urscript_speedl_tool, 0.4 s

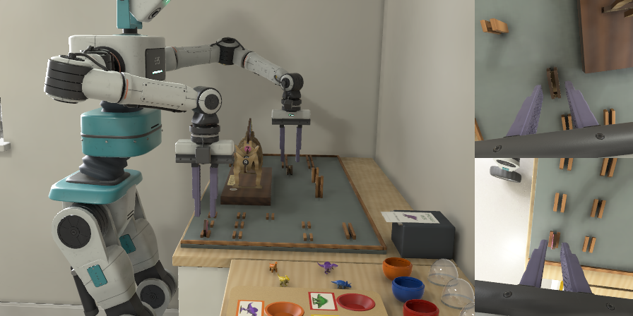R -72 395 1283, 0 100 0, 100 0 -7, 24. L 184 401 1922, 0 100 0, -100 0 7, 40. Base. Camera 466, 0 20 98, 100 -1 0

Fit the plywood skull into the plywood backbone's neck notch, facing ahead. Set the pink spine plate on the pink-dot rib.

speedl(in_tool([0.000, 0.000, 0.025, 0.00, 0.00, 0.00]), a=5) # right
rq_move(207) # right
speedl(in_tool([0.003, 0.002, 0.027, 0.00, 0.00, 0.00]), a=5) # left
rq_move(176) # left
set_base([0.000, 0.000, 0.000])
